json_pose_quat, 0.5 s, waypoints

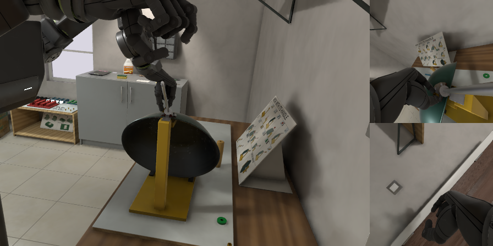R 601 -283 508, 64 0 -77, 77 0 64, 10, tips 14 23 90, 14 56 92, 5 36 62, -9 34 55, -18 33 50. L 508 99 320, 0 0 -100, -59 -81 0, 0, tips 13 -30 104, 13 -50 105, 6 -36 62, -8 -34 55, -18 -33 50. Base. Camera 661 -631 538, -12 94 -33, 99 15 8
{"right": {"position": [0.601, -0.283, 0.508], "rotation": [0.240, 0.666, 0.664, 0.240], "gripper": 0.010, "thumb": [0.014, 0.023, 0.090], "index": [0.014, 0.056, 0.092], "middle": [0.005, 0.036, 0.062], "ring": [-0.009, 0.034, 0.055], "little": [-0.018, 0.033, 0.050]}, "left": {"position": [0.508, 0.099, 0.320], "rotation": [0.001, 0.951, -0.310, -0.002], "gripper": 0.000, "thumb": [0.013, -0.030, 0.104], "index": [0.013, -0.050, 0.105], "middle": [0.006, -0.036, 0.062], "ring": [-0.008, -0.034, 0.055], "little": [-0.018, -0.033, 0.050]}, "base": [0.000, 0.000, 0.000]}

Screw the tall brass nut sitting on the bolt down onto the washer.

{"right": {"rotation": [0.240, 0.666, 0.665, 0.240], "middle": [0.005, 0.036, 0.061], "little": [-0.018, 0.033, 0.049]}, "left": {"position": [0.508, 0.098, 0.319], "rotation": [0.001, 0.903, -0.430, 0.000], "thumb": [0.013, -0.033, 0.104], "index": [0.014, -0.045, 0.104], "middle": [0.006, -0.036, 0.058], "ring": [-0.008, -0.034, 0.052], "little": [-0.018, -0.033, 0.047]}}
